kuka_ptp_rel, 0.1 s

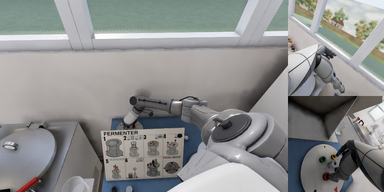R joints 31 41 -44 68 94 -58 -96, 598 -299 805, 19 3 -98, -13 99 1, 44, tips 12 9 134, 16 92 135, 7 47 81, -11 43 71. L joints 52 67 -3 125 -106 70 -81, 530 144 1511, 27 -85 -45, -96 -26 -7, 104, tips 9 10 133, 25 -112 135, 6 -113 135, -11 -113 131. Torso joints 922. Base. Head -38 44. Camera 121 -50 1625, 57 -44 -70, -61 -79 0

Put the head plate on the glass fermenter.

R: PTP_REL {A1 0.14, A2 -0.72, A3 0.07, A4 -1.48, A5 0.13, A6 0.00, A7 -1.05}
R: GRIP(43.8)
